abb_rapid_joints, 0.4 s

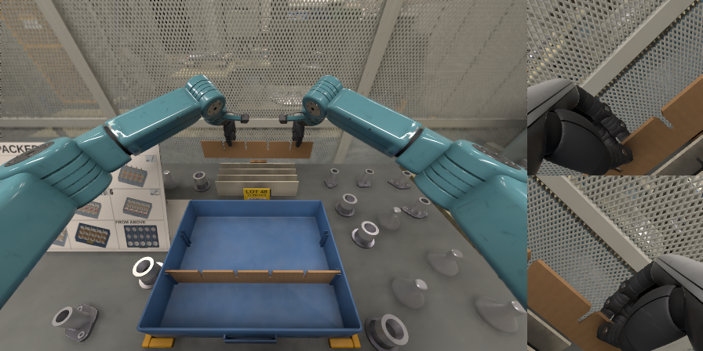R joints 92 19 -72 69 48 -74 49, 690 -116 1037, 9 0 -100, 100 0 9, 0, tips 15 39 124, 23 53 125, 6 53 125. L joints 93 19 -74 69 49 -73 49, 691 115 1038, 9 0 -100, -100 0 -9, 0, tips 15 -41 124, 24 -54 125, 6 -55 125. Torso joints 288. Base. Head 0 41. Camera 160 0 1351, 75 0 -66, 0 -100 0
T_ROB_R: MoveAbsJ [92.5,19.1,-72.4,68.8,48.0,-74.0,48.8], vmax, fine, tool0;
T_ROB_R: g_MoveTo 0.0;
T_ROB_R: Set_thumb [14.9,39.2,123.6];
T_ROB_R: Set_index [22.9,52.8,125.1];
T_ROB_R: Set_middle [5.9,52.8,124.9];
T_ROB_L: MoveAbsJ [93.5,19.2,-74.0,68.6,49.0,-73.3,49.3], vmax, fine, tool0;
T_ROB_L: g_MoveTo 0.0;
T_ROB_L: Set_thumb [15.1,-41.2,124.0];
T_ROB_L: Set_index [24.0,-54.5,125.2];
T_ROB_L: Set_middle [6.2,-54.9,125.0];
Set_torso [287.9];
Set_base [0.0,0.0,0.0];
Set_head [0.0,41.4];

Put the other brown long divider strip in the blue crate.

T_ROB_R: MoveAbsJ [88.6,30.8,-71.0,101.7,46.3,-88.2,64.3], vmax, fine, tool0;
T_ROB_R: Set_thumb [17.2,55.9,117.0];
T_ROB_R: Set_index [21.0,43.5,121.2];
T_ROB_R: Set_middle [5.3,44.5,120.8];
T_ROB_L: MoveAbsJ [90.5,31.2,-73.4,101.8,47.5,-87.1,65.5], vmax, fine, tool0;
T_ROB_L: Set_thumb [17.3,-60.2,115.9];
T_ROB_L: Set_index [21.3,-45.4,122.0];
T_ROB_L: Set_middle [5.5,-46.1,120.5];
